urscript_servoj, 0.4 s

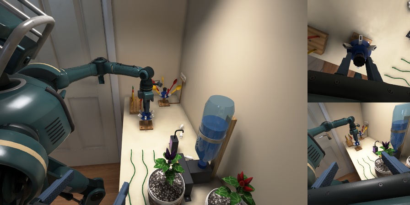R joints -10 36 71 140 -50 93 -21, 239 -285 318, 51 83 -24, 85 -52 2, 110. L joints 86 44 -84 93 87 -93 -132, 500 220 127, 0 0 -100, -1 -100 0, 36. Torso joints 375. Base. Camera 277 -488 619, 30 80 -52, 94 -33 4
servoj([-0.1776, 0.6364, 1.2360, 2.4477, -0.8660, 1.6282, -0.3652]) # right
rq_move(0) # right
servoj([1.5072, 0.7741, -1.4648, 1.6233, 1.5268, -1.6315, -2.3050]) # left
rq_move(172) # left
set_torso([0.375])
set_base([0.000, 0.000, 0.0000])

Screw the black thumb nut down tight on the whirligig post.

servoj([-0.1757, 0.6424, 1.2369, 2.4471, -0.8638, 1.6251, -0.3605]) # right
servoj([1.5026, 0.7731, -1.4562, 1.6227, 1.5234, -1.6398, -1.3473]) # left
set_torso([0.373])
